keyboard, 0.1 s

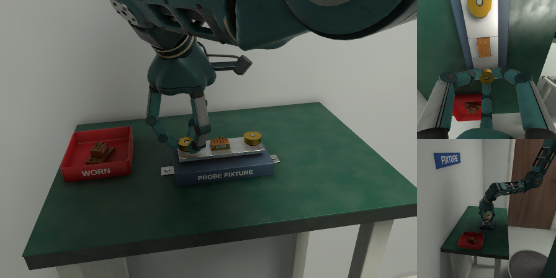R -46 269 487, 0 100 0, -44 -1 -90, 22, tips 0 -19 151, 17 10 151, -16 9 151. Base. Camera 326, -2 48 88, 100 4 0

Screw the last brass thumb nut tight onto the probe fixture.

> e12 x15 thumb 0 -1 1 middle -1 0 1
